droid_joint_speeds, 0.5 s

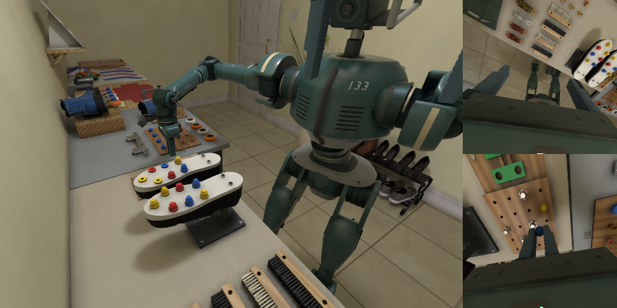R joints 82 95 -91 113 -93 80 34, 335 -465 87, 1 0 -100, -27 -96 -1, 15. L joints 148 14 -131 59 -34 105 -148, 470 151 482, 0 0 -100, 0 -100 0, 110. Torso joints 369. Base. Camera 728 203 527, -63 -58 -52, -68 74 1

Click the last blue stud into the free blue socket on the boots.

[0.20, -0.45, 0.30, -0.06, 0.18, 0.49, 0.37, 1.00, 0.00, 0.00, 0.00, 0.00, 0.00, 0.00, 0.00, 0.00, 0.000, 0.000, 0.000, 0.000]
